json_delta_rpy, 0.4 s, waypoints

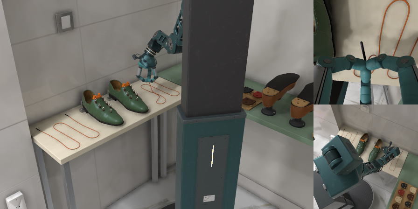R 503 141 82, 0 0 -100, 21 -98 0, 0, tips 0 -7 137, 8 5 137, -7 4 135. Base. Camera -1230 386 934, 86 -14 -49, -17 -99 -1

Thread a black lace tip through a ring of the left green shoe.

{"arm": {"position": {"x": -22.4, "y": 5.0, "z": 0.5}, "rotation": {"roll": 0.1, "pitch": -6.4, "yaw": 17.3}, "thumb": {"thumb_x": 0.0, "thumb_y": 6.8, "thumb_z": -4.5}, "index": {"index_x": -8.9, "index_y": -4.9, "index_z": -6.5}, "middle": {"middle_x": 6.3, "middle_y": -3.0, "middle_z": -4.7}}}
